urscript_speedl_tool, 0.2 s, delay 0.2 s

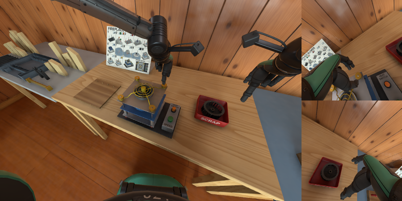R 348 253 271, 0 100 0, 63 0 78, 96, tips 15 -12 123, 23 106 124, 6 106 126, -10 40 66, -22 39 60. L 63 277 377, 1 100 1, -30 1 -95, 40, tips 15 -19 125, 24 -75 126, 6 -74 125, -10 -41 66, -22 -39 60. Base. Head 4 41. Camera 480, -1 75 66, 100 1 0

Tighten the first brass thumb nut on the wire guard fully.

speedl(in_tool([0.000, 0.000, 0.000, 0.00, 0.00, 0.00]), a=5) # right
rq_move(0) # right
set_thumb([0.000, 0.000, 0.000]) # right
set_index([0.000, 0.000, 0.000]) # right
set_middle([0.000, 0.000, 0.000]) # right
set_ring([0.000, 0.000, 0.000]) # right
set_little([0.000, 0.000, 0.000]) # right
speedl(in_tool([0.001, 0.001, 0.002, 0.02, 0.01, -0.02]), a=5) # left
rq_move(147) # left
set_thumb([0.000, 0.000, 0.000]) # left
set_index([0.000, 0.000, 0.000]) # left
set_middle([0.000, 0.000, 0.000]) # left
set_ring([0.000, 0.000, 0.000]) # left
set_little([0.000, 0.000, 0.000]) # left
set_base([0.000, 0.000, 0.00])
set_head([0.00, 0.00])
